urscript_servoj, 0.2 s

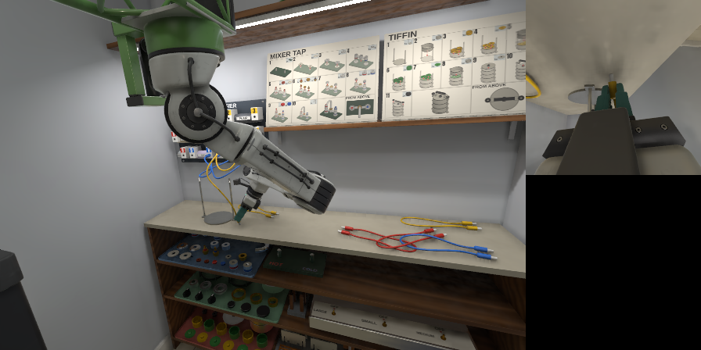R joints 52 51 -98 108 77 -70 128, 760 157 39, -13 57 -81, -97 -26 -3, 13. Torso joints 463. Base. Camera -94 -295 476, 90 34 -26, 34 -94 -7
servoj([0.9053, 0.8941, -1.7173, 1.8789, 1.3470, -1.2238, 2.2351])
rq_move(219)
set_torso([0.463])
set_base([0.000, 0.000, 0.0000])

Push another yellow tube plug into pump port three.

rq_move(255)
set_base([0.000, 0.000, -0.0001])
